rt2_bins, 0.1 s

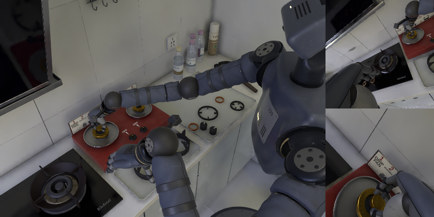R 740 -244 118, 0 0 -100, 89 -45 1, 25, tips 15 26 124, 24 66 125, 6 66 125, -10 43 56, -22 42 51. L 494 151 365, 0 0 -100, -91 41 0, 96, tips 15 12 123, 21 -106 124, 4 -106 125, -13 -107 122, -28 -104 102. Base. Camera 357 603 1026, 8 -73 -67, -100 -8 -3

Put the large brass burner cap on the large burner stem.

0 128 128 128 128 128 128 183 128 126 128 128 129 128 128 130 128 128 128 128 128 128 128 128 128 128 128 128 128 0 128 128 128 128 128 128 128 128 128 128 128 128 128 128 128 128 128 128
